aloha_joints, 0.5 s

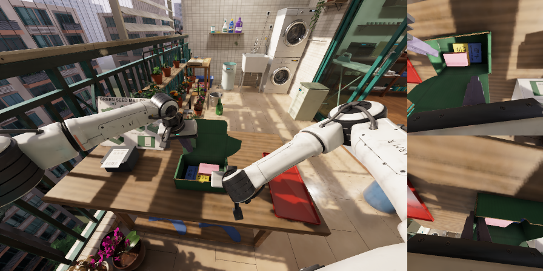R joints 90 42 -121 130 -147 87 -56, 451 -227 870, 59 -26 -76, 39 92 0, 9. L joints 90 1 -92 64 -95 67 -137, 577 -101 954, 25 -28 -93, 38 91 -17, 0. Torso joints 380. Base. Head -18 38. Camera 150 -26 1361, 75 -24 -62, -31 -95 0
[1.564, 0.020, -1.599, 1.117, -1.666, 1.176, -2.386, 0.00, 1.566, 0.729, -2.112, 2.262, -2.561, 1.523, -0.981, 0.07, 0.380, 0.000, 0.000, 0.000, -0.314, 0.665]

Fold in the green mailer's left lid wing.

[1.600, 0.184, -1.656, 1.420, -1.779, 1.153, -2.221, 0.00, 1.545, 0.724, -2.128, 2.247, -2.591, 1.504, -0.972, 0.00, 0.379, 0.000, 0.000, 0.000, -0.312, 0.664]
